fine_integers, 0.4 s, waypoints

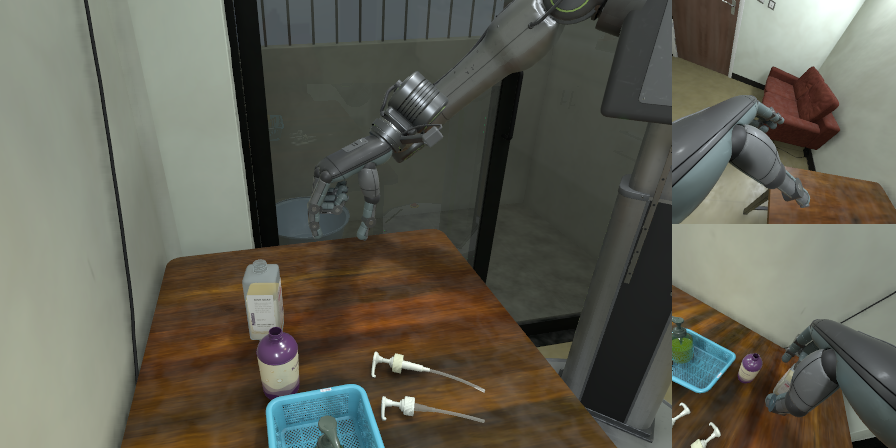R 509 -487 274, 24 0 -97, 73 -66 18, 41, tips 18 13 148, 18 91 149, 7 52 89, -12 48 79, -26 46 71. L 644 321 328, 71 -47 -52, -51 -85 8, 114, tips 18 13 147, 25 -124 148, 5 -124 149, -15 -125 145, -33 -123 122. Camera 1051 -113 647, -72 -50 -48, -56 83 -2
50868,-48670,27418,27535,12441,3266,4054,1818,1303,14795,1814,9080,14917,737,5194,8882,-1169,4778,7888,-2550,4639,7094,64447,32150,32796,24142,-6144,13137,11420,1791,1259,14702,2509,-12407,14843,477,-12448,14911,-1494,-12531,14464,-3344,-12295,12239

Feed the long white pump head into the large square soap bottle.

50448,-44362,22014,24943,16537,1208,3475,1818,2002,14799,1814,9014,14901,737,5194,8782,-1268,4780,7873,-2450,4639,7094,64440,32157,32806,24125,-6143,13158,11420,1790,1258,14702,2510,-12407,14843,477,-12447,14911,-1495,-12531,14464,-3344,-12295,12239
